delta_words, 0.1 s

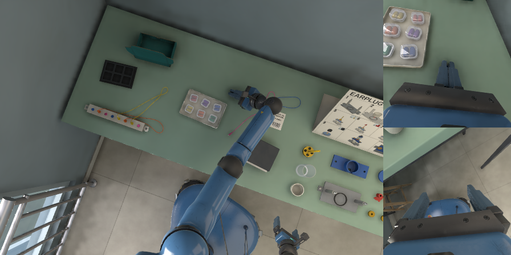R 434 1479 -308, 22 87 44, 80 10 -59, 94. L 191 1426 302, -66 65 37, 49 0 87, 5. Base. Camera 2245, 0 99 10, 100 0 0

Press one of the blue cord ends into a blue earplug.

R right 0 L left 1 tipaway 0 close 5 B500500500
